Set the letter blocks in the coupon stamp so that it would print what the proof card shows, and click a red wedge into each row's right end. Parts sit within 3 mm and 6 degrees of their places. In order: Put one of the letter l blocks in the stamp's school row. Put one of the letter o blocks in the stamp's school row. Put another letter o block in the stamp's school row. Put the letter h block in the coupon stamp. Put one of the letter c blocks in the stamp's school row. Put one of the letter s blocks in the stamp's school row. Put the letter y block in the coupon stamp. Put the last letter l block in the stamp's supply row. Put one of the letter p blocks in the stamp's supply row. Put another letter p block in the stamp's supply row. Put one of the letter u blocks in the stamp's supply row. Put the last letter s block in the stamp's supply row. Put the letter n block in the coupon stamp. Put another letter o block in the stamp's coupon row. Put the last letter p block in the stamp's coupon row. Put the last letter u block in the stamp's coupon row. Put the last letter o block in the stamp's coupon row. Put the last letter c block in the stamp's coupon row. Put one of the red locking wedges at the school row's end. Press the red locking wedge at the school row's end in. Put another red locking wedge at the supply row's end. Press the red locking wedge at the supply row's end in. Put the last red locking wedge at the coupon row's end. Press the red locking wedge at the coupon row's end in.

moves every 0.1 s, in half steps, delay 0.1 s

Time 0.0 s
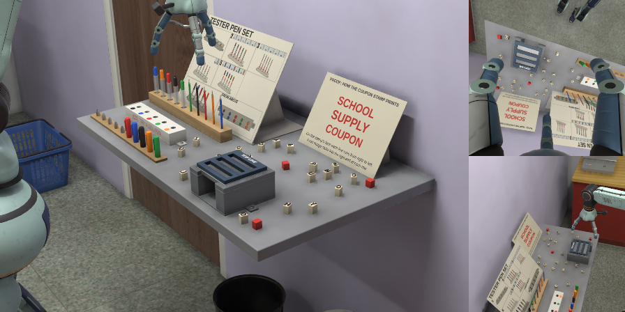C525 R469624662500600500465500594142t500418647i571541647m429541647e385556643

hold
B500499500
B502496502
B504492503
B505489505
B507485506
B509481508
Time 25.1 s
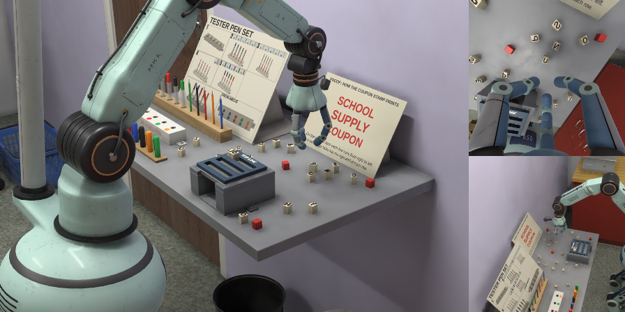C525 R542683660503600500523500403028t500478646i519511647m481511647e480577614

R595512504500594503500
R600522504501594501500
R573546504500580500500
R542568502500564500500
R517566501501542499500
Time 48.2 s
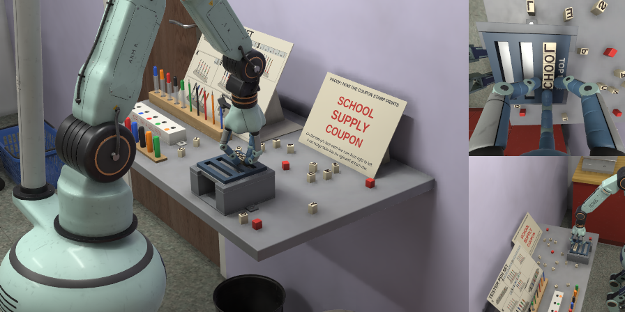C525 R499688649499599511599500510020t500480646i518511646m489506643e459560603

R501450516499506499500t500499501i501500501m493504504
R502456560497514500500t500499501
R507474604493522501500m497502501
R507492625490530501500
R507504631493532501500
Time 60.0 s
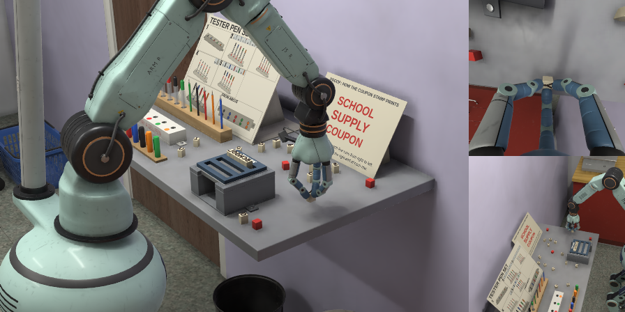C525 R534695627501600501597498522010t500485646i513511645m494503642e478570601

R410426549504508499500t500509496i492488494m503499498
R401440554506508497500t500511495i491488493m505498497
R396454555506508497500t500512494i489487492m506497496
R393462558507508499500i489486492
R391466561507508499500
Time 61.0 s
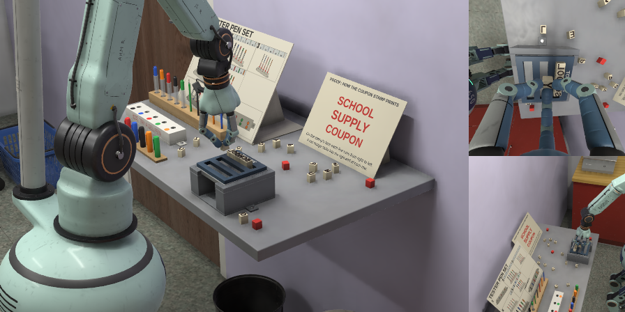C525 R486681654508599509599491510009t500485646i514510645m496503641e448556599

R496518504
R497504500501500501500
hold
R500500500
hold
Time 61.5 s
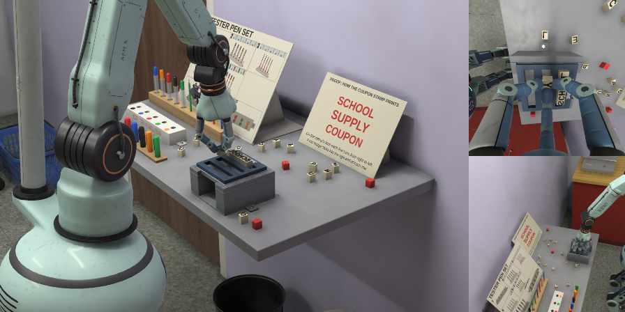C525 R485683655507599510599492510009t500485646i514509645m496503641e449556600

hold
R500502500501500501500
R499508501504498502500i490484492
R497512500507498502500
R497512500507498502500
R500510500507500502500
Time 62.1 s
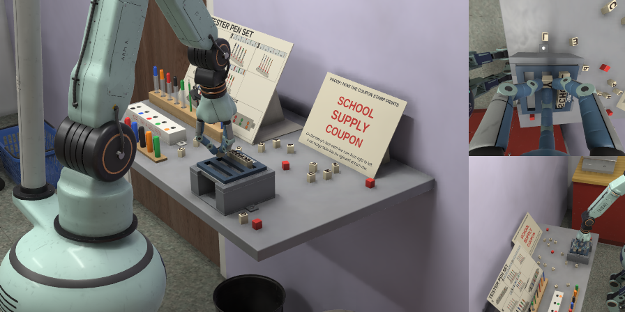C525 R485685655506599513599493511009t500485646i515509646m496503641e449557600

R500510500
R500510500m502499498
R499506501
R496504498
R497504500498498504500
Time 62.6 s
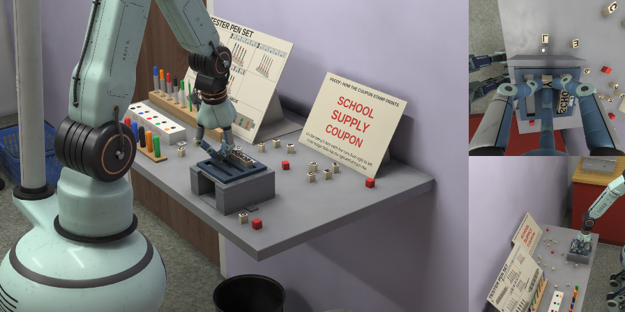C525 R485687655506599516599493510009t500485646i515508646m496503641e450557601

R498506504495498507500
R500510506494500508500
R500512506494500508500m501499499
hold
hold
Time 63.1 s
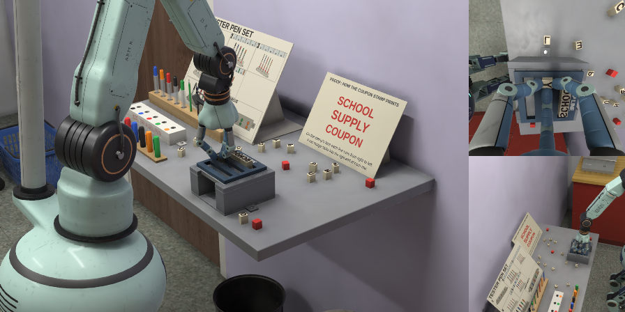C525 R484689656500599512599499511009t500485646i514509646m496503641e453559604

R500500500
hold
hold
hold
Rt501511495i489486492m501500500
Rt500505498i495493497
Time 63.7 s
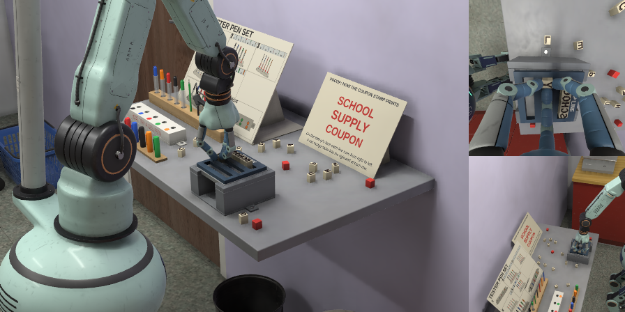C525 R485689656500599512599499511009t500485646i514509646m496503641e453559604

Rt500499500i501500500m499500500
Rt500498500i502501500m498501500
Rt500496500i504501500m496502500
Ri503501500
hold
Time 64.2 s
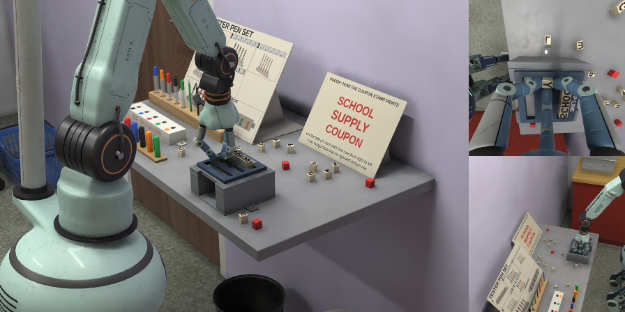C525 R484689656500599512599499511014t500481646i515511645m493504641e453559604

Ri503501501
Ri504501501
R499488501499494501500
R498470504499484501500i505501501
R492468512499458501500t500499500i501500501m497502502
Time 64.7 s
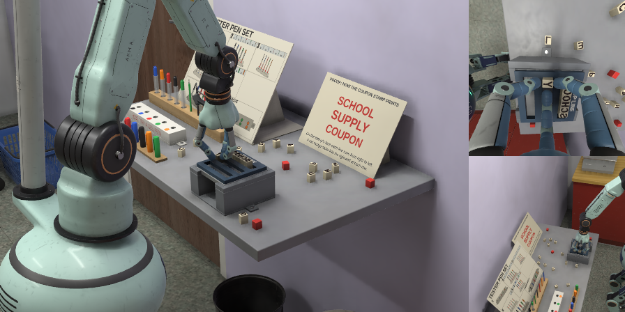C525 R484687656499599511599500514019t500480646i519511646m491505641e452558603

R483482526500426503500m494504503
R481494536500408503500t500499500m492504504
R481498536500400503500t500499500m493504503
R481500530497402503500
R483500529497402503500m497502502
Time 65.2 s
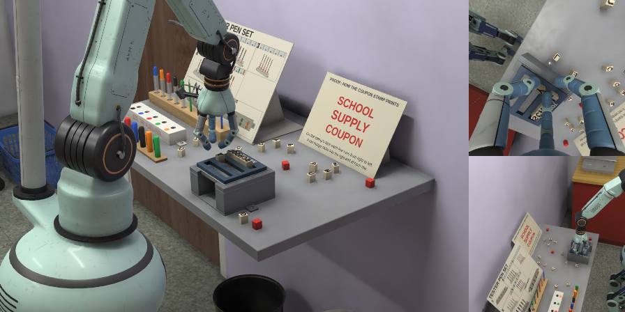C525 R480683664490599506562501579026t500479646i519511647m484510645e453560608

R484502527499402501500m498501501
R484506527499400501500
R484508527499400501500
R485512525497400500500
R486518520497400500500
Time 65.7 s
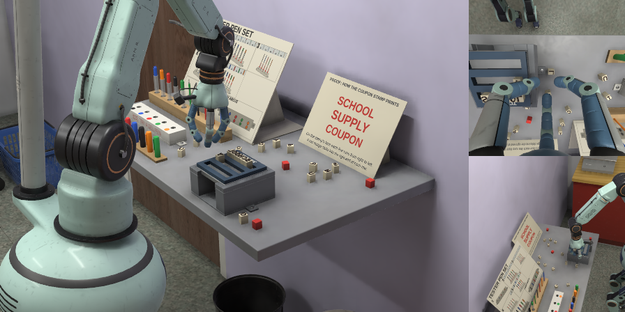C525 R476684671490599493473504596028t500478646i519511647m481511646e454565618

R488522516497402500500
R492528512499402499500
R495534507500402497500
R497538500499408499500
R497536500500416500500
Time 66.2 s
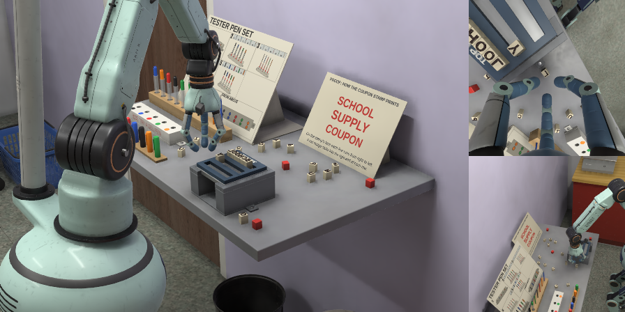C525 R474692674502599487407506536028t500478646i519511647m481511646e453569625

R500536500501436499500
R500534500501460499500
R499524499500482500500
hold
R500502500
